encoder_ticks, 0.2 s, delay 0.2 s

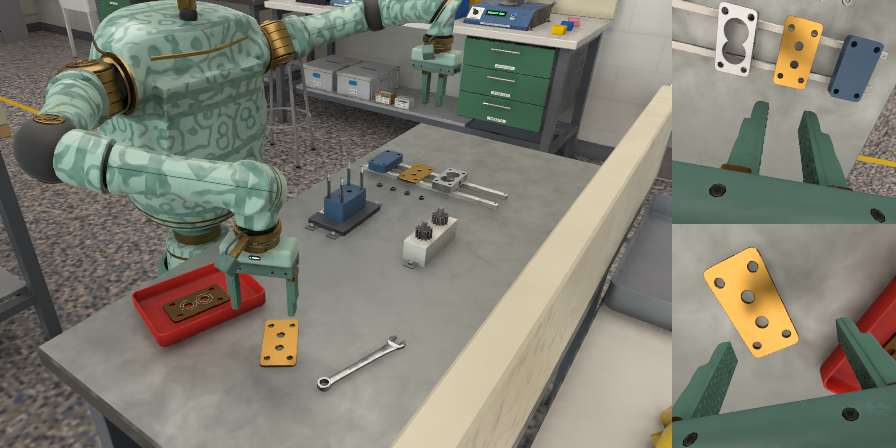R joints 104 44 -104 85 -114 95 -107, 555 -275 70, -1 0 -100, -88 -48 1, 82. L joints 128 72 -106 103 143 -122 -15, 449 412 211, 0 -1 -100, -100 -4 0, 26. Torso joints 290. Base. Camera 1075 -732 629, -54 67 -51, 78 63 0
3228,2548,861,3019,749,3130,834,82,3502,2869,838,3214,3680,654,1875,26,290,0,0,2048

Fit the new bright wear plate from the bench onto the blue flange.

3199,2484,852,2906,767,3093,678,82,3502,2869,838,3214,3680,655,1875,26,290,0,0,2048
